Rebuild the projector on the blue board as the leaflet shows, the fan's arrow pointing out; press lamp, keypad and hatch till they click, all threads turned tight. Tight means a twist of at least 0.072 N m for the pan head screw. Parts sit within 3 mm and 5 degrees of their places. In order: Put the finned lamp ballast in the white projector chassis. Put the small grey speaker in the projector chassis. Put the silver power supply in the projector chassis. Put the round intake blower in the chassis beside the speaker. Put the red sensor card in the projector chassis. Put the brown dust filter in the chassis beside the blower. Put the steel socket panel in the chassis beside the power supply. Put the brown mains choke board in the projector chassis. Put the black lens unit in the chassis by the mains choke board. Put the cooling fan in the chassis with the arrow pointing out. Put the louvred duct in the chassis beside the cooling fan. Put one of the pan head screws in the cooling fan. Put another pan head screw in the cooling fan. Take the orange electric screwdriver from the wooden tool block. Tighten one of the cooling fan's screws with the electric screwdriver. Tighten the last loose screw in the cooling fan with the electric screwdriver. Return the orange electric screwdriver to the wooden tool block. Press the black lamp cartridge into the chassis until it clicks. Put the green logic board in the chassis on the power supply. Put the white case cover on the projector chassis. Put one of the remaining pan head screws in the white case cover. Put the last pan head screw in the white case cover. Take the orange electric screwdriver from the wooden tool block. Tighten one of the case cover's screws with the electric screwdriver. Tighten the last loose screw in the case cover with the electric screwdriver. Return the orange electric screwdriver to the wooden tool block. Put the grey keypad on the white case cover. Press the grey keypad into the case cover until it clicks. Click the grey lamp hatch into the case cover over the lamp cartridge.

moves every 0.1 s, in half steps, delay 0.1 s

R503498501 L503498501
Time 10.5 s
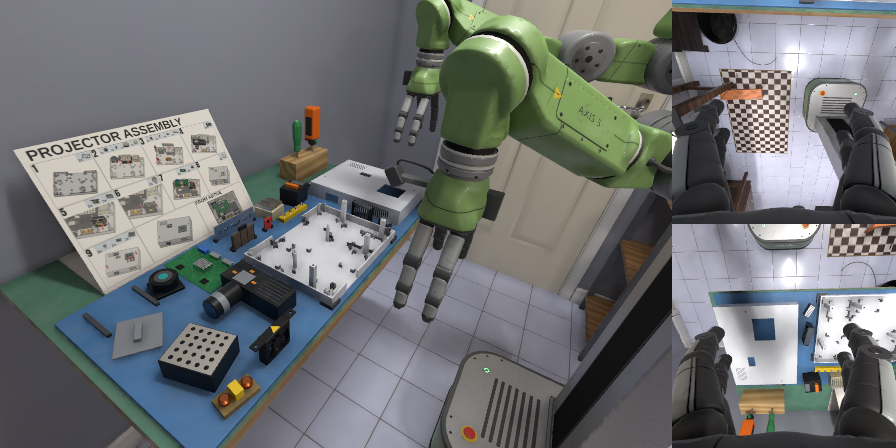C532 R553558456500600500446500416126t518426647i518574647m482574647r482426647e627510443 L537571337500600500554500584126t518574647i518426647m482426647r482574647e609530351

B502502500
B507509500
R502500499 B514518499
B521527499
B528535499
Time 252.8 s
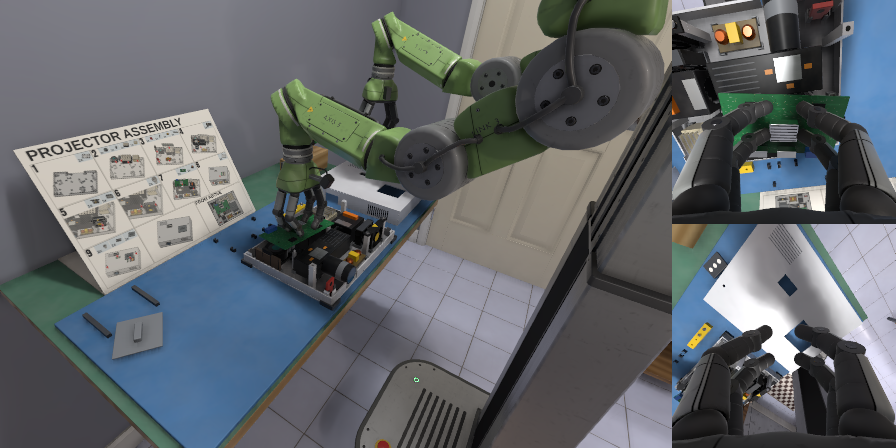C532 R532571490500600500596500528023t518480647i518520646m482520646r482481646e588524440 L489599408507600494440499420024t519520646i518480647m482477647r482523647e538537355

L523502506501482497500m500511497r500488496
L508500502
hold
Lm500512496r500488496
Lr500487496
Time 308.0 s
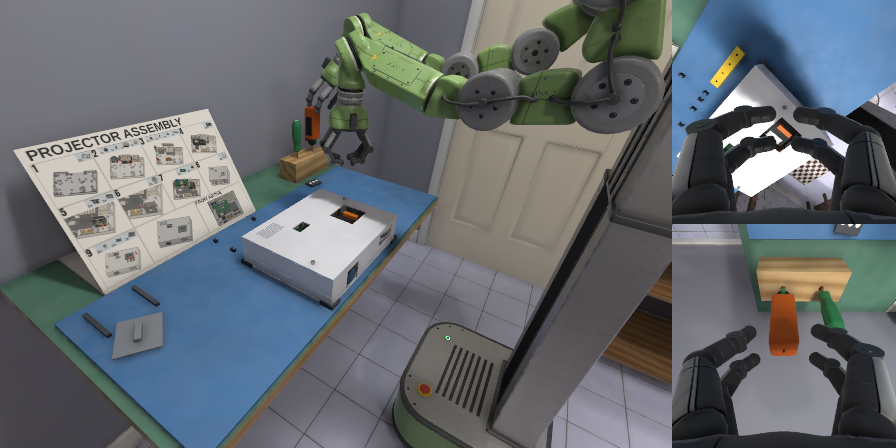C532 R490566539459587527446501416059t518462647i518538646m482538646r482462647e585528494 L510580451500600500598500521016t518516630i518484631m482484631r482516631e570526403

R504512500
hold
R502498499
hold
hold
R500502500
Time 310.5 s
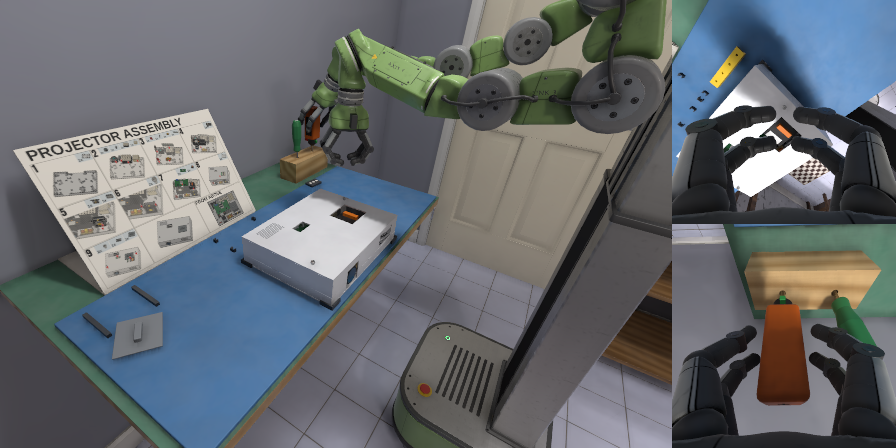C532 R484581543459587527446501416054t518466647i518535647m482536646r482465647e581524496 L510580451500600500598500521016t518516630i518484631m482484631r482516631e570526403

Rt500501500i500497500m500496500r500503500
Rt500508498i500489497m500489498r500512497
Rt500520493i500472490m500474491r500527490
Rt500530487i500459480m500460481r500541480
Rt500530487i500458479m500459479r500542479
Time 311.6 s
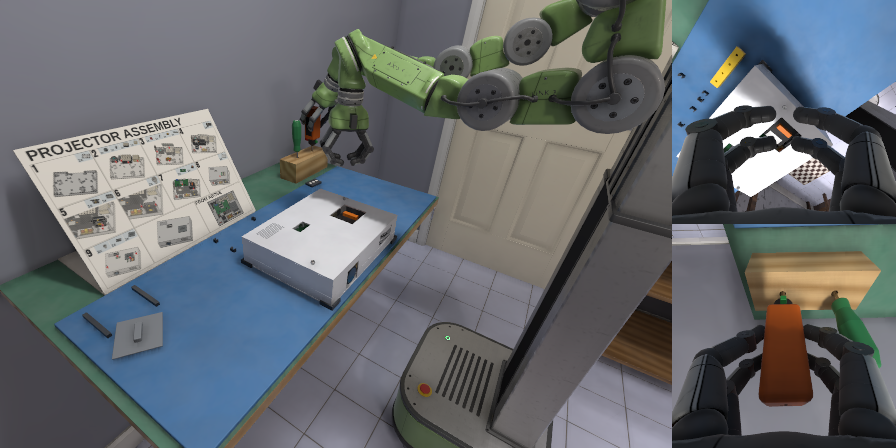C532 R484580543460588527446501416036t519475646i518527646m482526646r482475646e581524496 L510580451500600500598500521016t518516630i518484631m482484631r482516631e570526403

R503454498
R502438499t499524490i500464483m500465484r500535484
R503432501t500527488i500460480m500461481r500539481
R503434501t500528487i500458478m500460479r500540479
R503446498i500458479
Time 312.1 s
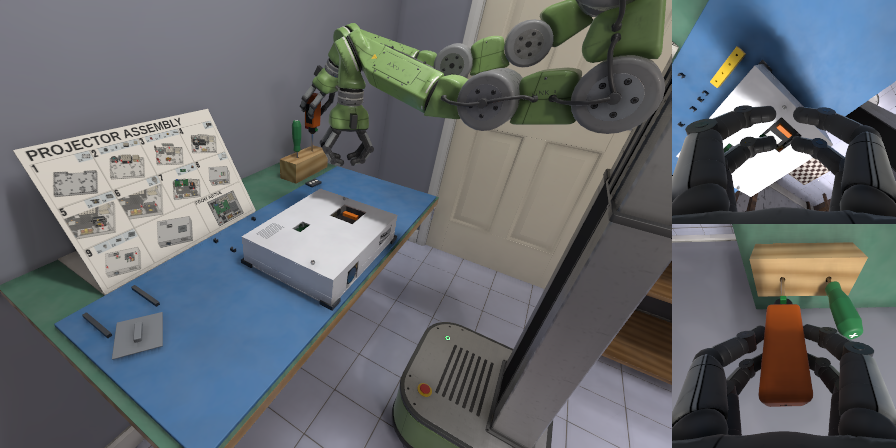C532 R484567543459587527446501416035t519475646i518526646m482526646r482475646e580521497 L510580451500600500598500521016t518516630i518484631m482484631r482516631e570526403

R503460498m500460480
R503476498
hold
hold
hold
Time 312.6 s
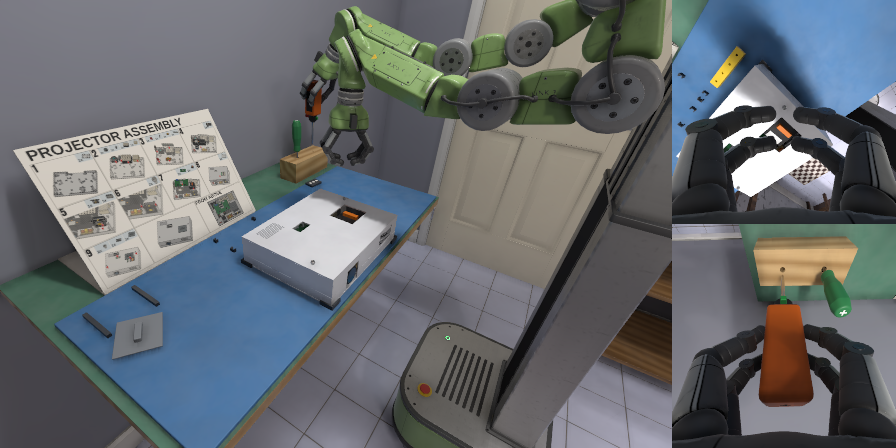C532 R484560543459587527446501416035t519475645i518526646m482526645r482475646e580520497 L510580451500600500598500521016t518516630i518484631m482484631r482516631e570526403

R502492489 L501498483
R504488473498496501500 L498498461500502500500
R507486441498490501500 L495498429500506500500
R510486412500484500500e507512481 L489496402500508500500e514522467
R509488392502482499500e517522453 L487498387500510500500e515524464
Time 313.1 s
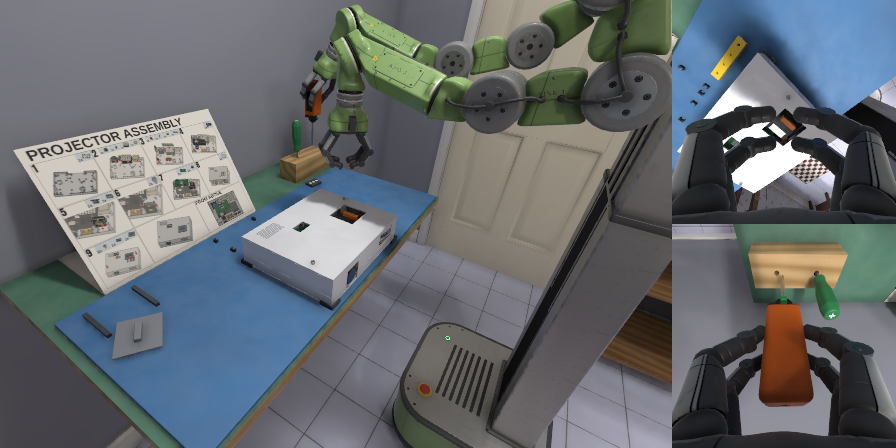C532 R485558532458588523452500412035t519475645i518526646m482526645r482475646e582523492 L508579438500600501598500518016t518516630i518484631m482484631r482516631e574528397

R509492382501480502500 L485498381500510500500e514516467
R509496378500478500500 L486498378497510499500e512510471
R508494380499478498500 L485496381497510499500e508508476
R507494381499480498500 L485498381498510501500
R508496383500480500500 L485498381498510501500
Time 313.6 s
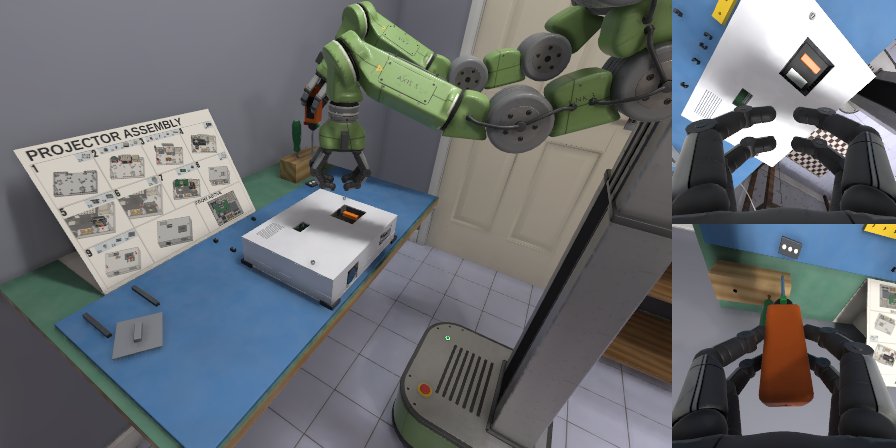C532 R486557504454587516467500405035t519475645i518526646m482526645r482475645e587530479 L504579409500600501600500509016t518516630i518484631m482484631r482516631e578532389

R509494382498478501500 L487496380497510499500
R511494381497478499500 L487494380497510499500
R511494381499480498500 L485496381498510501500
R509494382500480500500 L485496381498510501500
R509494382500478500500 L485496381497510499500
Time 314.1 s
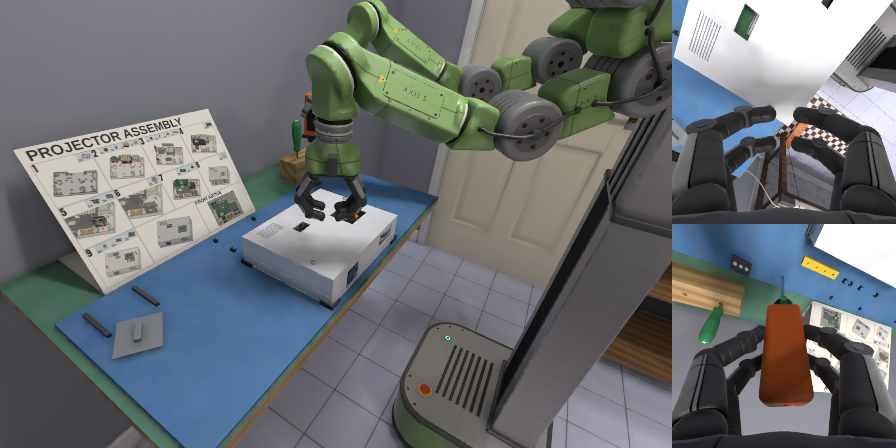C532 R488556468452587506488501401035t519475645i518526646m482526645r482475645e589532467 L499578374501600502600499499016t518516630i518484631m482484631r482516631e574532384

R509494382497478499500 L485496381496512500500
R509494385497478499500 L485496381497510502500
R510494384500478500500 L487496380498510501500
R511494384500478500500e498492475 L486494386498510501500e454504451
R509494382498480501500 L486494394497510502500
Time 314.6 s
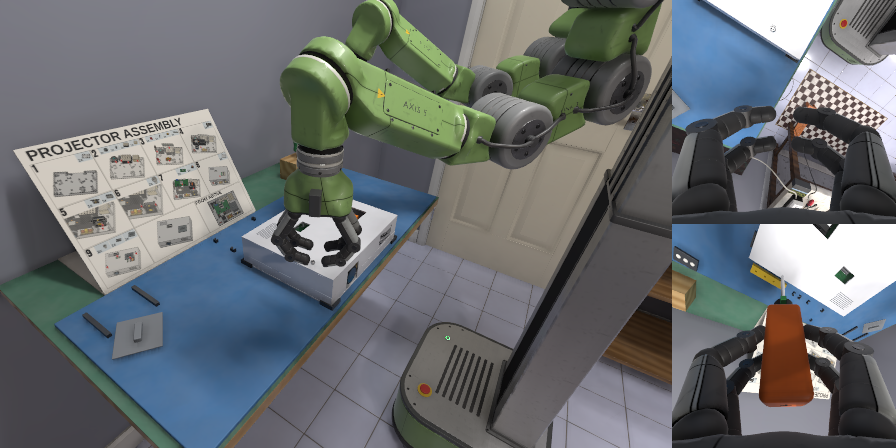C532 R489556439452588498506501400035t519475645i518526646m482526645r482475645e589531455 L495578345501600501599499490016t518516630i518484631m482484631r482516631e563532373

R509494382500480500500 L491494420
R510492384500480500500 L495494451498504501500
R512494385497478499500 L499496479
R512492385497478499500
R512492385498480501500
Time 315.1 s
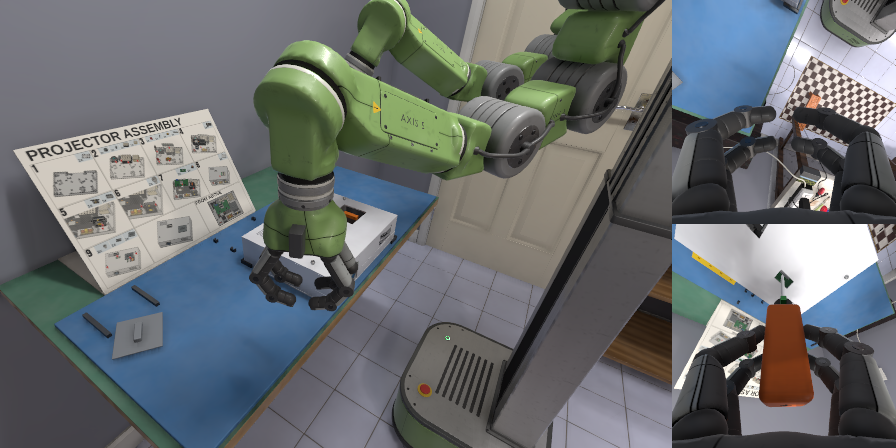C532 R491556407454588488525500403035t519475645i518526646m482526645r482475645e587525443 L493578329501600501599500485016t518516630i518484631m482484631r482516631e558532367

R510494386498480501500
R509502399500480500500
R508506416500484500500
R508510450498490501500
R505508478
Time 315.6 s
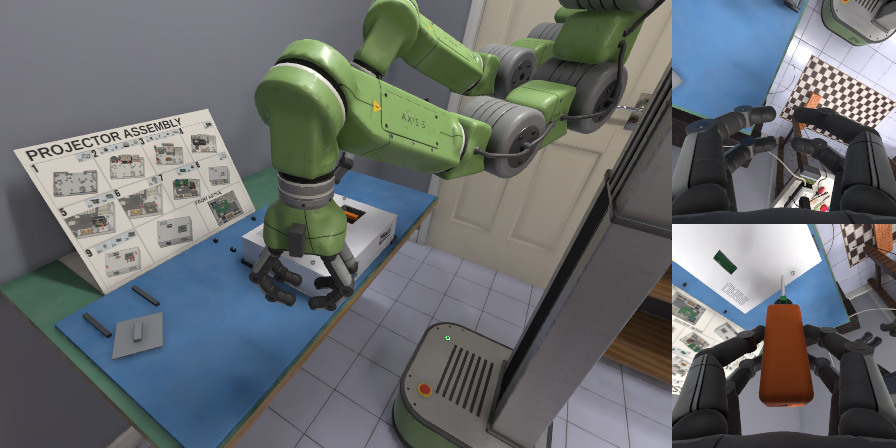C532 R493557380457588481540500409035t519475645i518527646m482526645r482475645e584517432 L493578330500600501599500485016t518516630i518484631m482484631r482516631e558532367

R503506498t499527488i501458477r501539480 L504496502
hold
hold
hold
R504496500
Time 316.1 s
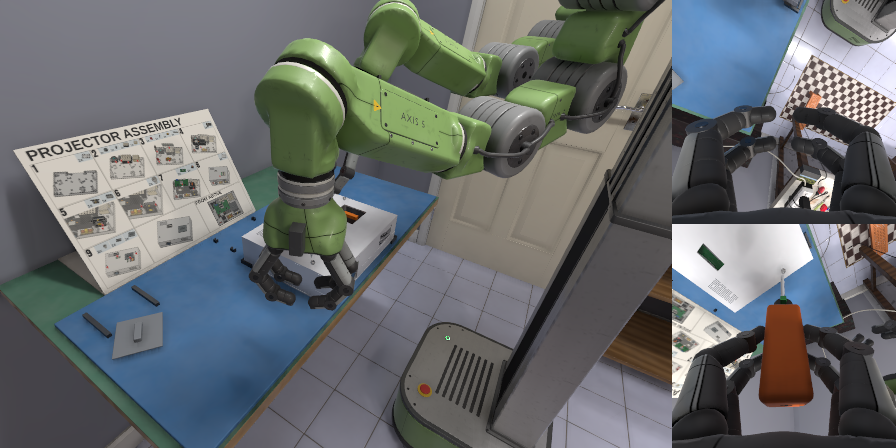C532 R493558379457588480541500409035t518475645i518526646m482526645r482475645e585518431 L493578330500600500599500485016t518516630i518484631m482484631r482516631e558532367

hold
hold
L505498504
hold
hold
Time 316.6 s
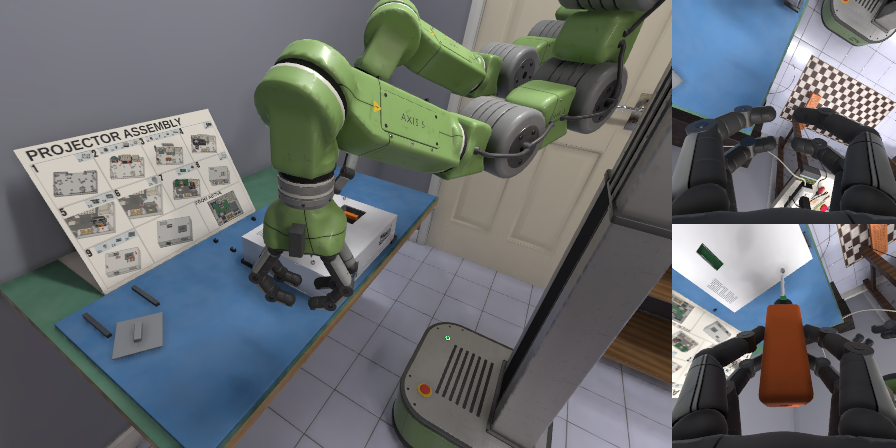C532 R493558378457588480541500409035t518475645i518526646m482526645r482475645e585518431 L493578330500600501599500485016t518516630i518484631m482484631r482516631e559532367

hold
R506498501
R506500501500498500500
R506504501
R506506501
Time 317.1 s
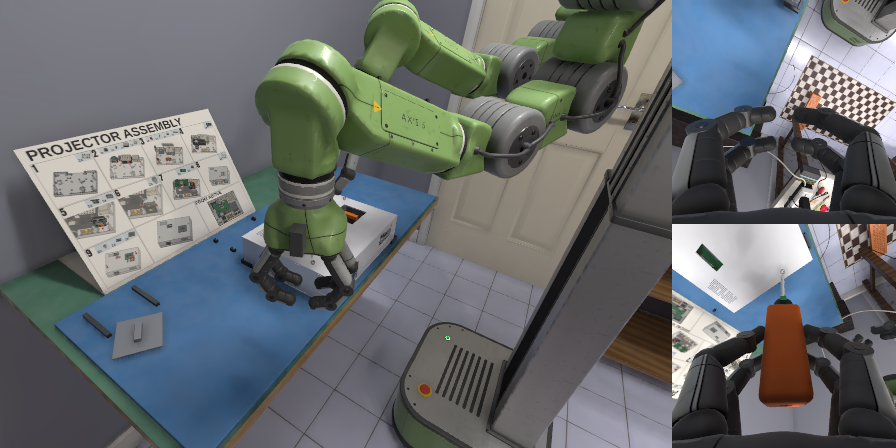C532 R493559378457588480542499409035t518475645i518526646m482526645r482475645e585518432 L493578330500600501599500485016t518516630i518484631m482484631r482516631e559532367

R507508500
R506508501
R506508501
R504508502
R506510501
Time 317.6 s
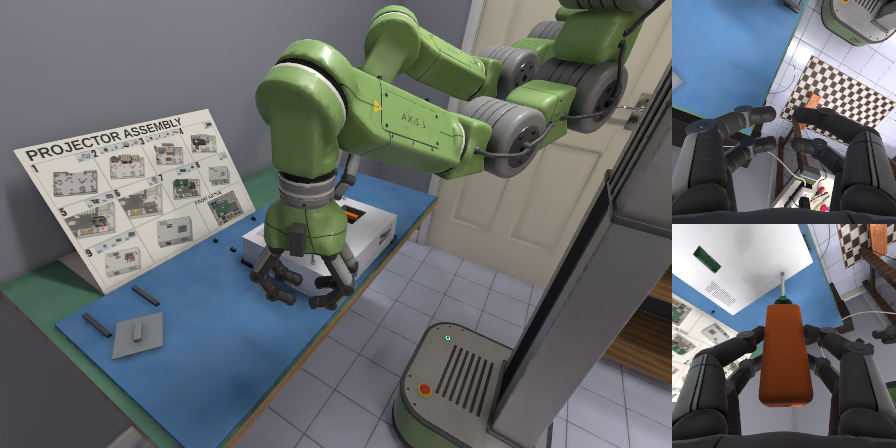C532 R493561378457588479542500409035t518475645i518526645m482526645r482475645e585519432 L493578330500600501599500485016t518516630i518484631m482484631r482516631e559532367

R504510502
hold
Ri501459478m501460479
L503498501
hold
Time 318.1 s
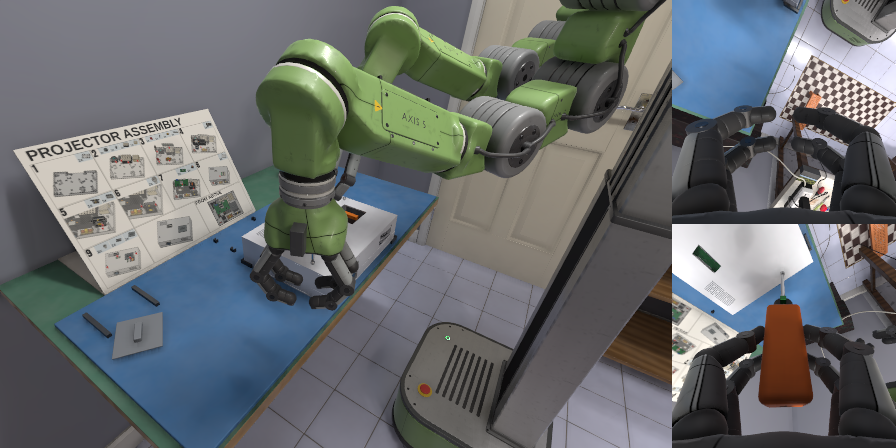C532 R493561378457588479542500409035t518475645i518526645m482525645r482475645e585519432 L493578330500600500599500485016t518516630i518484631m482484631r482516631e559532367

hold
R506510501
hold
hold
hold
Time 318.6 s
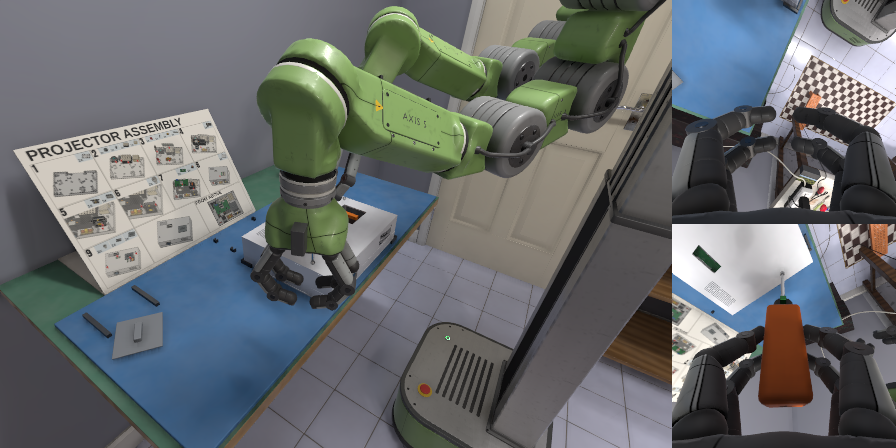C532 R493561378457588479542500409035t518475645i518526645m482525645r482475645e585519432 L493578330500600500599500485016t518516630i518484631m482484631r482516631e559532367

hold
hold
hold
hold
hold
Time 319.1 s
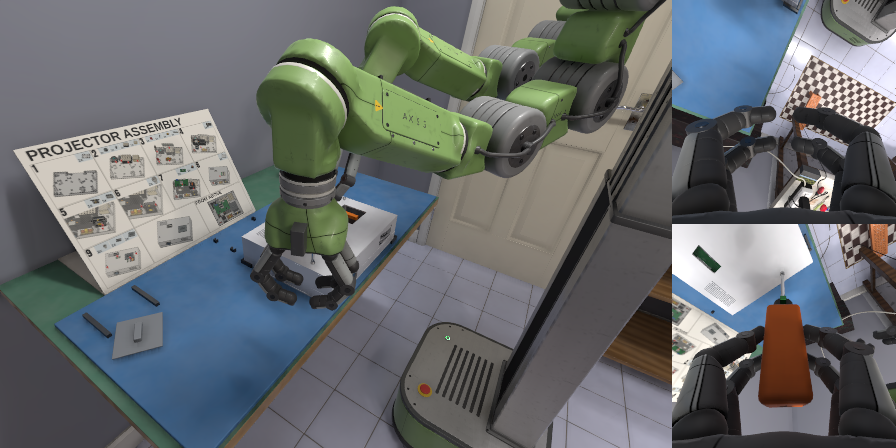C532 R493561378457588480542500409035t518475645i518526645m482525645r482475645e585519432 L493578330500600500599500485016t518516630i518484631m482484631r482516631e559532367

hold
hold
hold
hold
hold
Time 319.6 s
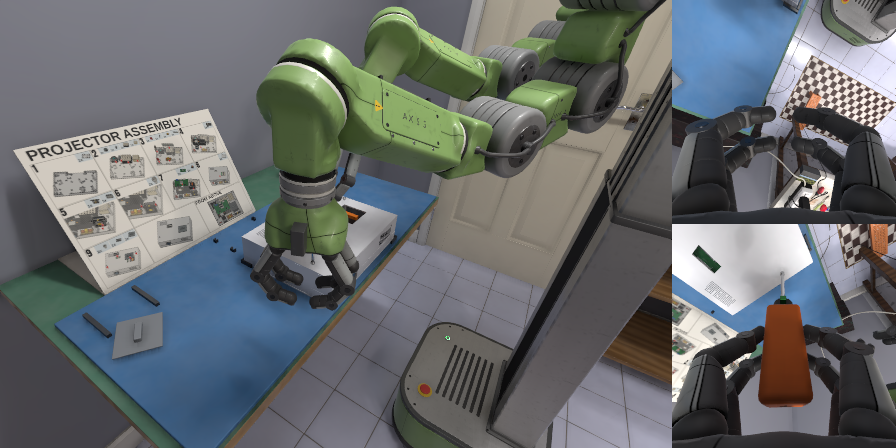C532 R493561378457588480542500409035t518475645i518526645m482525645r482475645e585519432 L493578330500600500599500485016t518516630i518484631m482484631r482516631e559532367

hold
hold
hold
hold
hold
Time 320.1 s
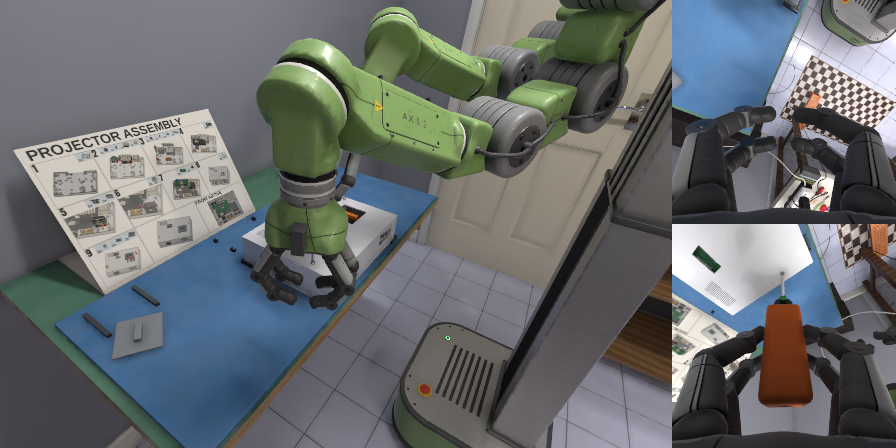C532 R493561378457588480542500409035t518475645i518526645m482525645r482475645e585519432 L493578330500600500599500485016t518516630i518484631m482484631r482516631e559532367

hold
R506510501
R506512501
R507516503
R505518504
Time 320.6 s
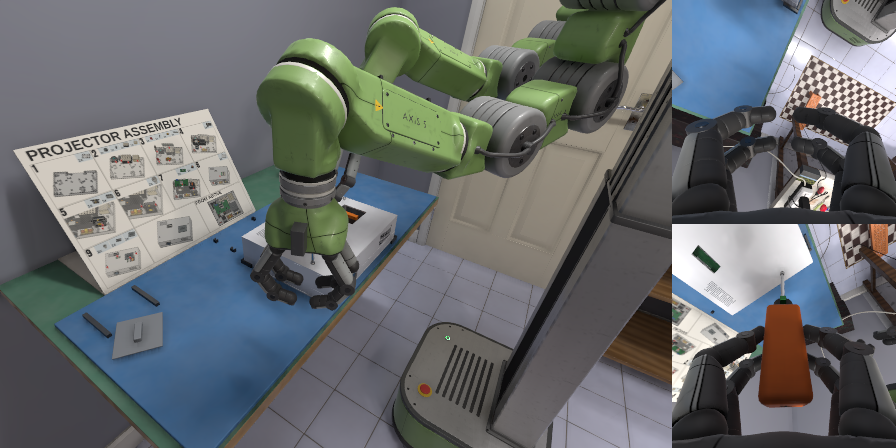C532 R493562378456588479542500409035t518475645i518526645m482525645r482475645e585519432 L493578330500600500599500485016t518516630i518484631m482484631r482516631e559532367

hold
hold
hold
hold
hold
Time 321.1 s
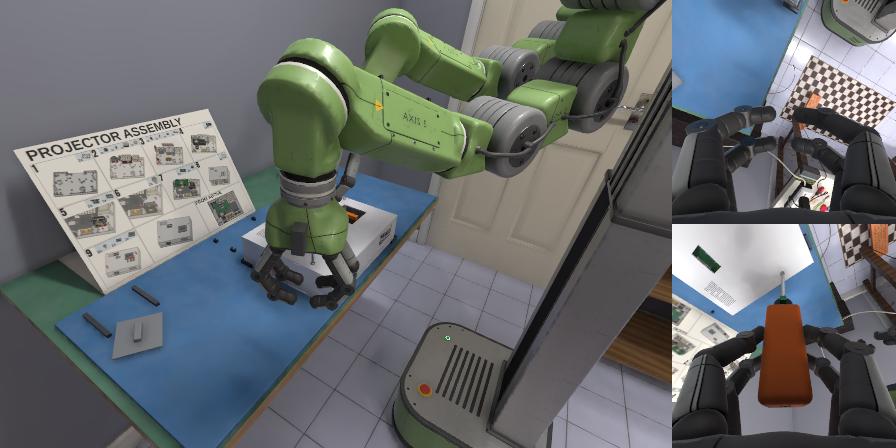C532 R493562378456588479542500409035t518475645i518526645m482525645r482475645e585519432 L493578330500600500599500485016t518516630i518484631m482484631r482516631e559532367

R506516501
hold
hold
hold
hold
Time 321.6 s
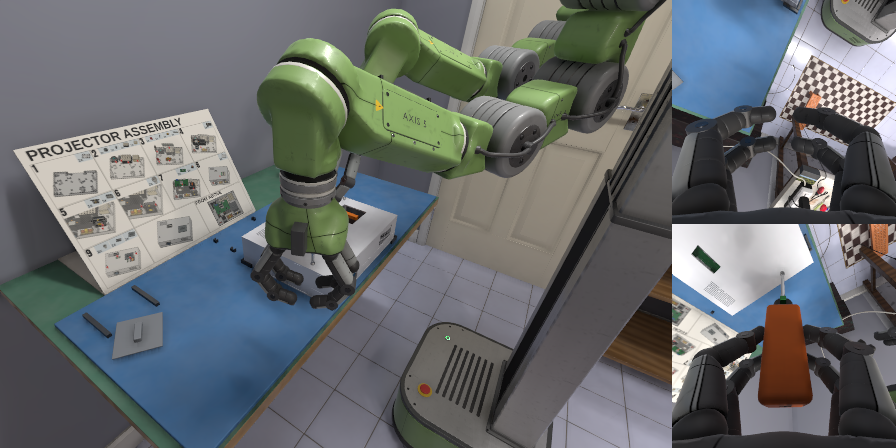C532 R493562378456588479542500409035t518475645i518526645m482525645r482475645e585519432 L493578330500600500599500485016t518516630i518484631m482484631r482516631e559532367

hold
Rt500529487i500460480m500461480r500540479
hold
hold
hold
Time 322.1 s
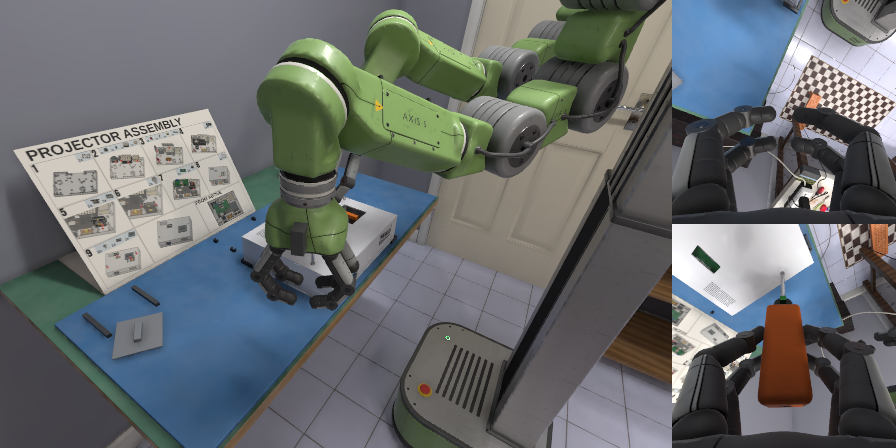C532 R493562378457588479542500409035t518475645i518526645m482526645r482475645e585519432 L493578330500600500599500485016t518516630i518484631m482484631r482516631e559532367

hold
hold
hold
R506514501499502498500
Ri500462482m500461481r500539480
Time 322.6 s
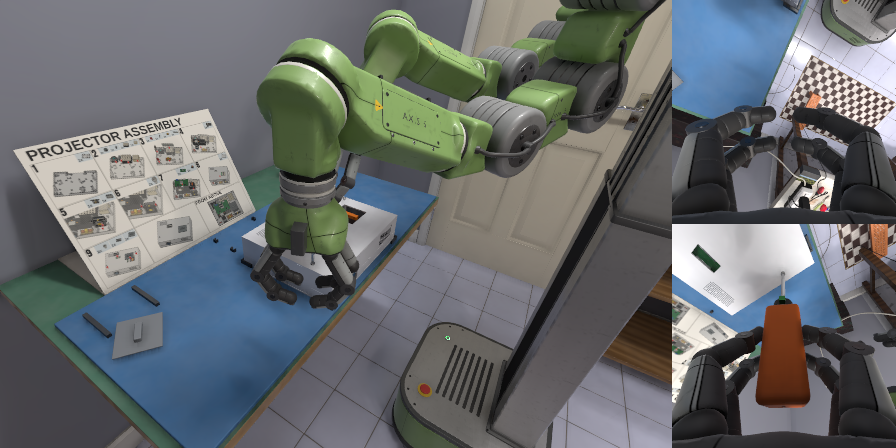C532 R493562378457588479544500410035t517473645i518524644m482525645r482475645e585519432 L493578330500600500599500485016t518516630i518484631m482484631r482516631e559532367

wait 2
R506510501
R506506501
R506500501499500498500
R506496501499496498500
R506496501499492498500
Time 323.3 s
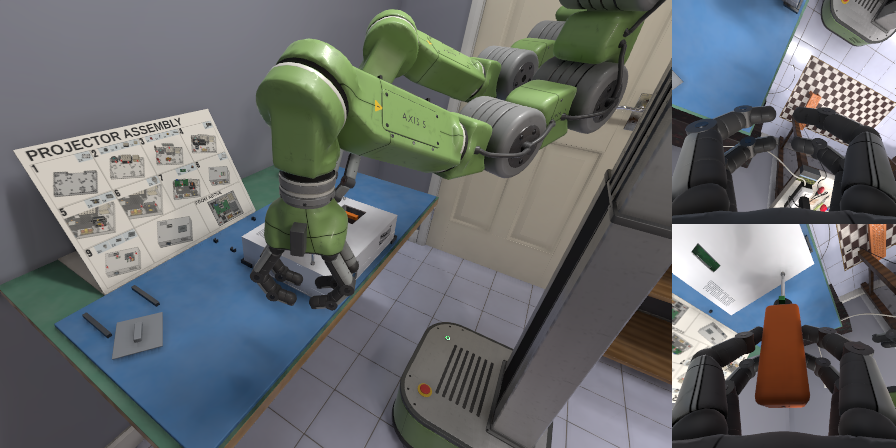C532 R493562378458588478546500411035t518473645i518524644m482525645r482475645e585519432 L493578330500600501599500485016t518516630i518484631m482484631r482516631e559532367

R506494501498488501500
R506492501498488501500
R504488502
R503478501
R503470501
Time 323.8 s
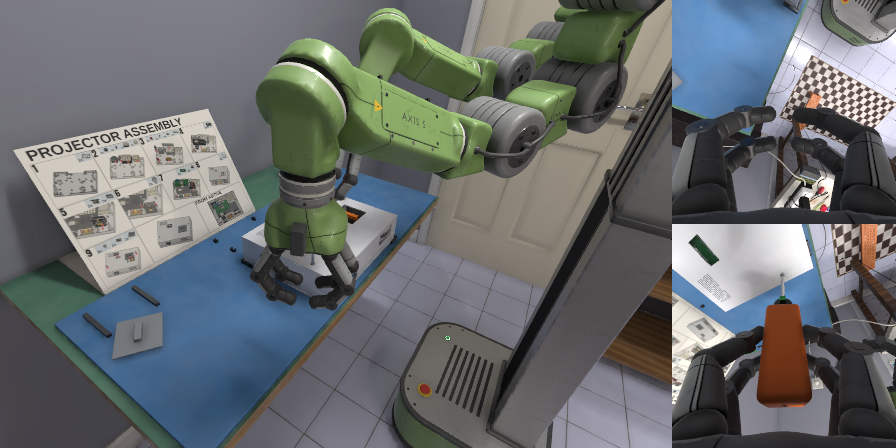C532 R493561378460588474553499415035t518474645i518525645m482525645r482475645e584519433 L493578330500600500599500485016t518516630i518484631m482484631r482516631e559532367

R503470501
R504476502
R504484502500498500500
hold
hold
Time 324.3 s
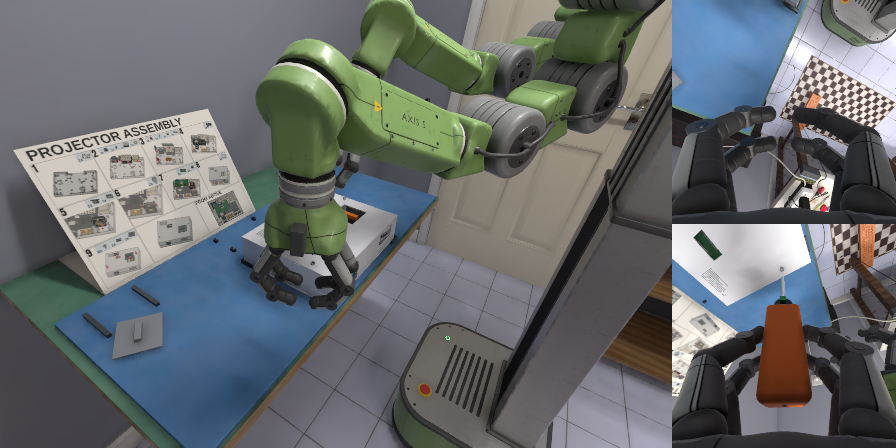C532 R493556378460588474553499415035t518474645i518525645m482525645r482475645e584517433 L493578330500600500599500485016t518516630i518484631m482484631r482516631e559532367

hold
hold
hold
R505498504
hold
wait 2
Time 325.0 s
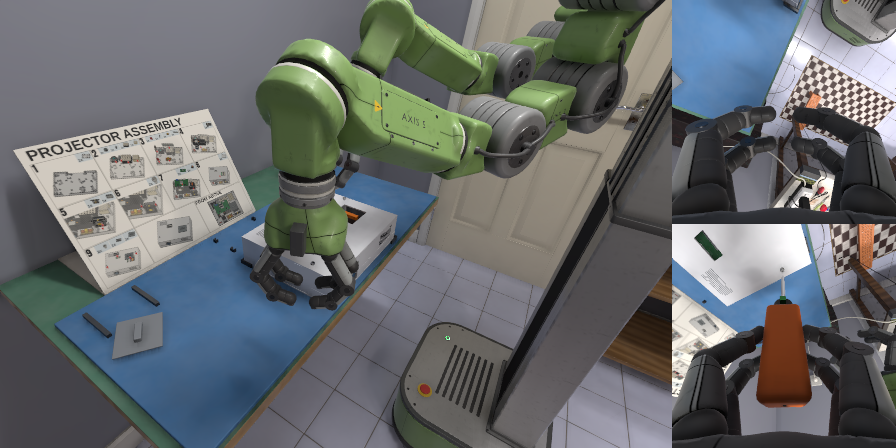C532 R493556379460588474553499415035t518474645i518525645m482525645r482475645e584518433 L493578330500600501599500485016t518516630i518484631m482484631r482516631e559532367

R509492518500504500500
R514492541500508500500
R523490573500512500500
R530490602500518500500
R534492619500522500500
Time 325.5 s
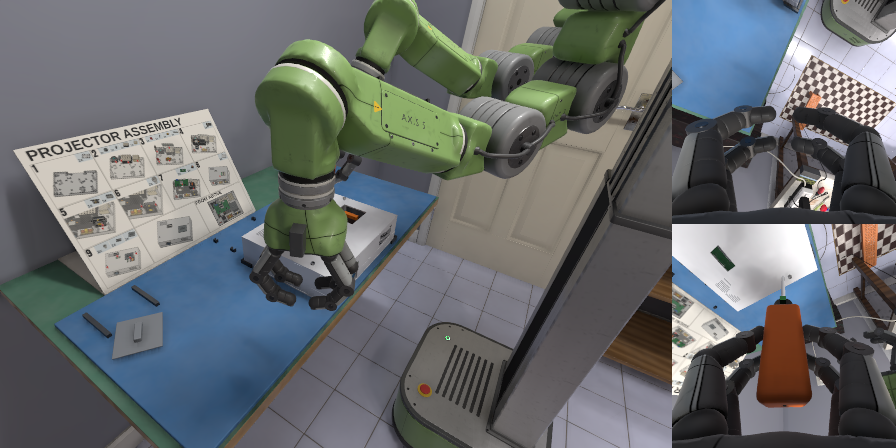C532 R496555390458588477547499412035t518474645i518525645m482525645r482475645e589526441 L493578330500600501599500485016t518516630i518484631m482484631r482516631e559532367

R534496623502522499500
R535498625502522499500
R534498623502524499500
R534498623502524499500
R534498623502522499500
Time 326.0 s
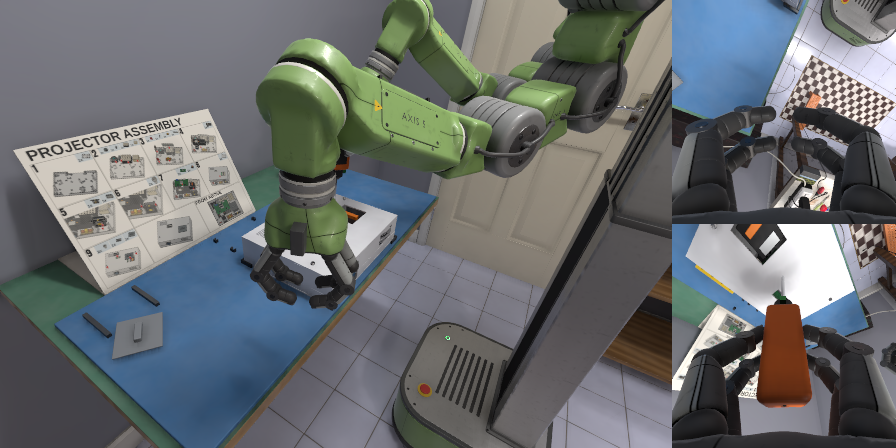C532 R505554423454588486528499404035t518474645i518525645m482525645r482475645e599537455 L493578330500600501599500485016t518516630i518484631m482484631r482516631e559532367

R532502613502520499500
R527508597502518499500
R519512562502512499500
R511512531502506499500
R507508510
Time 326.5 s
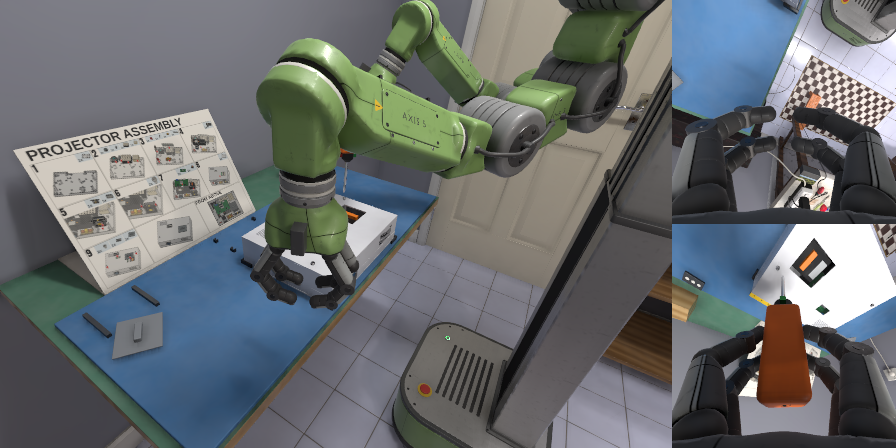C532 R511556446453588493514499401035t518474645i518525645m482525645r482475645e606541462 L493578330500600500599500485016t518516630i518484631m482484631r482516631e559532367

R504502502
hold
hold
R504498502500502500500
R504502502
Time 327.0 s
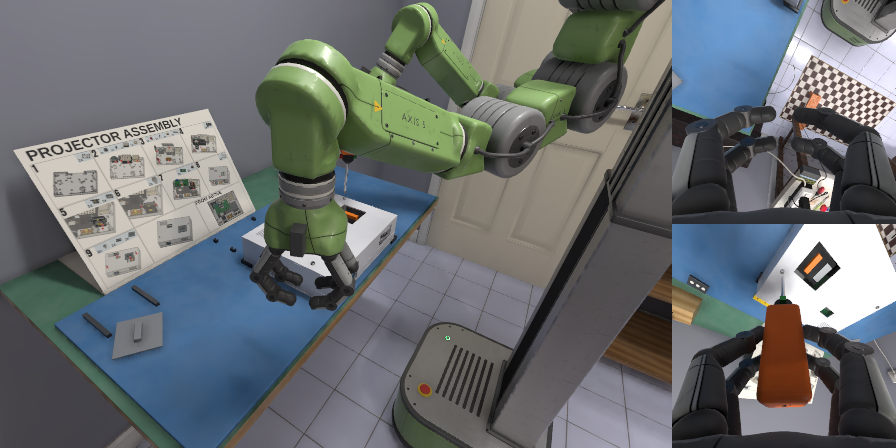C532 R511557447453588493513499401035t518474645i518525645m482525645r482475645e606541463 L493578330500600501599500485016t518516630i518484631m482484631r482516631e559532367

R503506501
R503510501
R504512500
R504512500
R503510501
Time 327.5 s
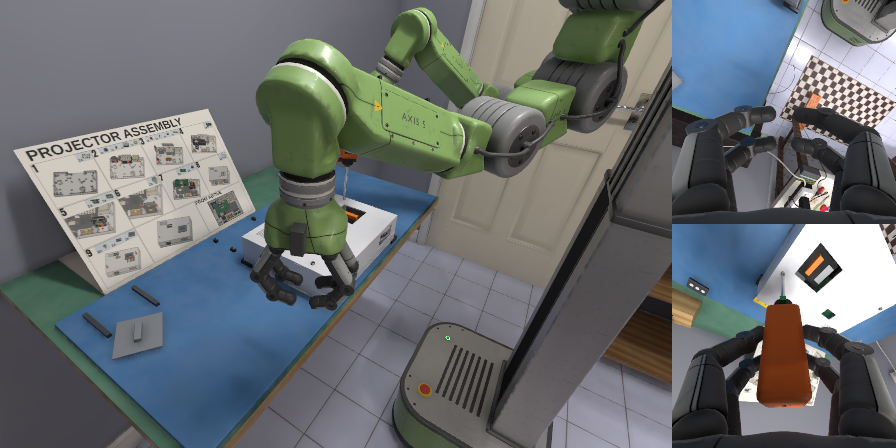C532 R511560447453588494512499401035t518474645i518525645m482525645r482475645e607543463 L493578330500600501599500485016t518516630i518484631m482484631r482516631e559532367

R503508501
R504508500
R504510500
hold
hold
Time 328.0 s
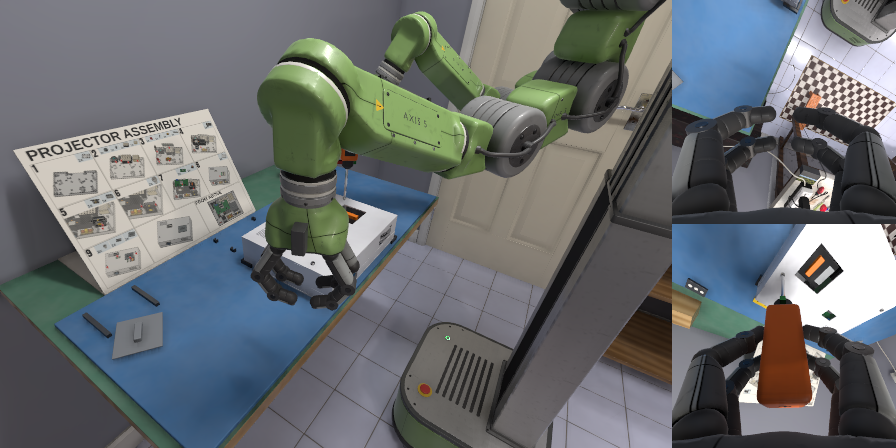C532 R511561447452588494512500401035t518474645i518525645m482525645r482475645e607543463 L493578330500600501599500485016t518516630i518484631m482484631r482516631e558532367

hold
hold
hold
hold
hold
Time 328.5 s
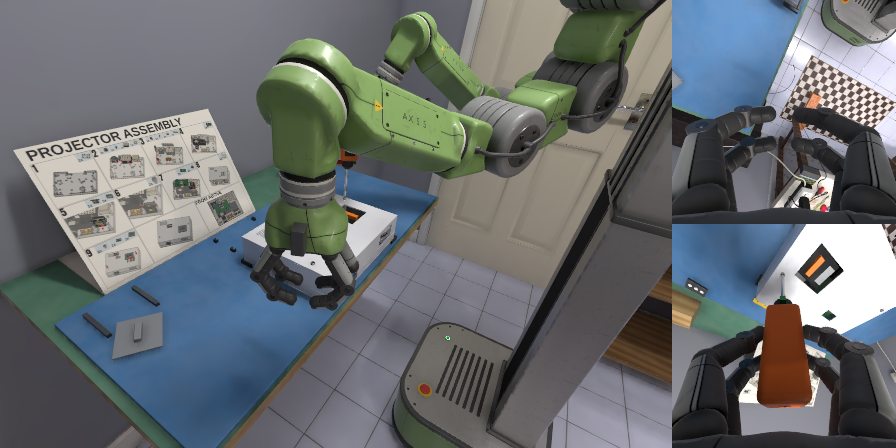C532 R511561447453588494512500401035t518474645i518525645m482525645r482475645e607543463 L493578330500600501599500485016t518516630i518484631m482484631r482516631e558532367

hold
hold
hold
R504508502
hold
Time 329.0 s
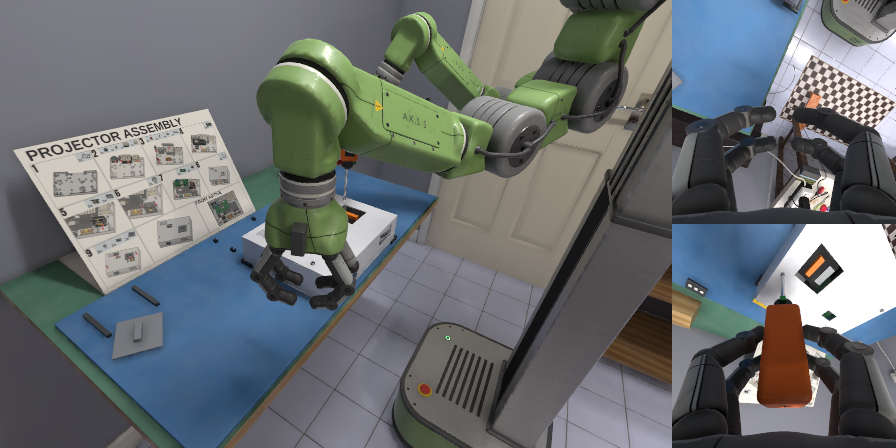C532 R511561447453588494512500401035t518474645i518525645m482525645r482475645e607543463 L493578330500600501599500485016t518516630i518484631m482484631r482516631e558532367

hold
hold
hold
hold
hold
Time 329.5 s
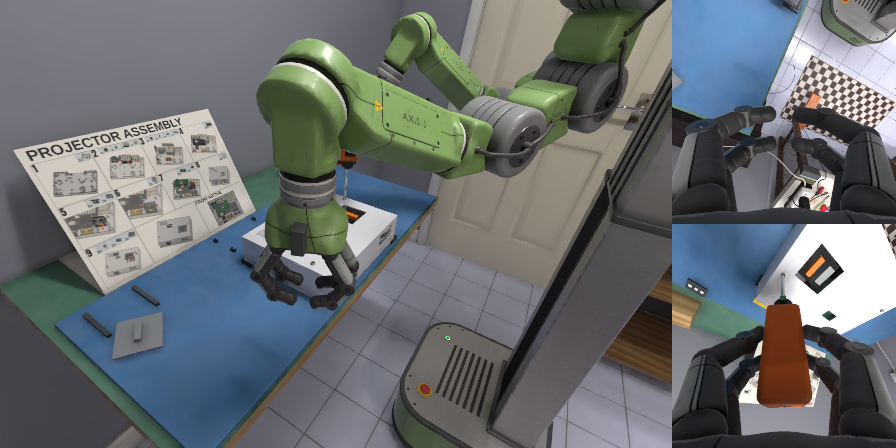C532 R511561447453588494512500401035t518474645i518525645m482525645r482475645e607543463 L493578330500600501599500485016t518516630i518484631m482484631r482516631e558532367

hold
hold
hold
hold
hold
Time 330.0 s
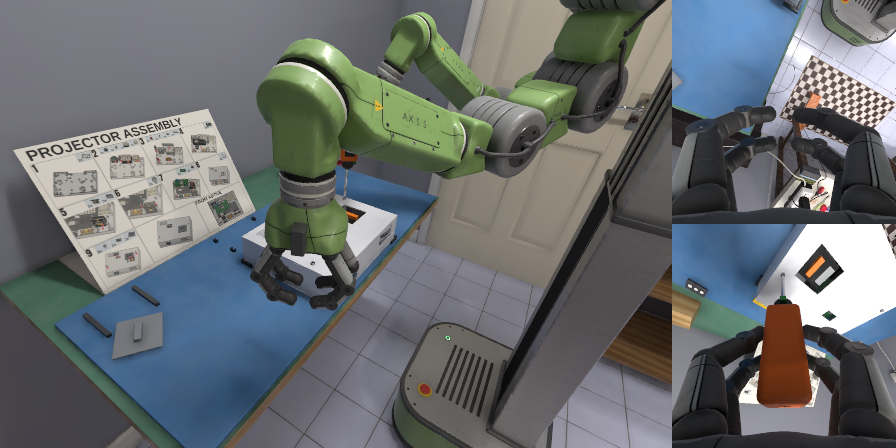C532 R511562447453588494512500401035t518474645i518525645m482525645r482475645e607543463 L493578330500600501599500485016t518516630i518484631m482484631r482516631e558532367

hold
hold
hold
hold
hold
